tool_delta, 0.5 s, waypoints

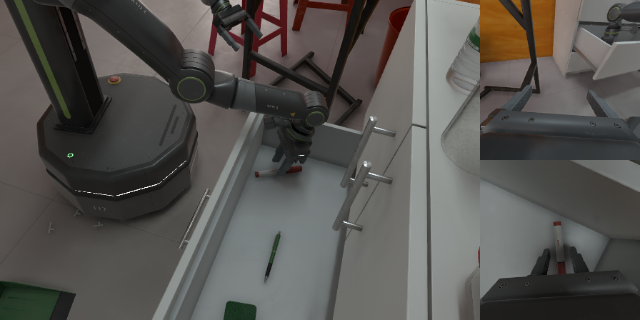R 145 763 627, -26 96 -5, -18 0 98, 40. L 57 659 1078, 65 46 -60, -66 -4 -75, 110. Camera 800, 4 76 64, 100 -5 0

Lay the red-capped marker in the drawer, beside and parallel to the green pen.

R495500519500500499460 L500500500500500500500
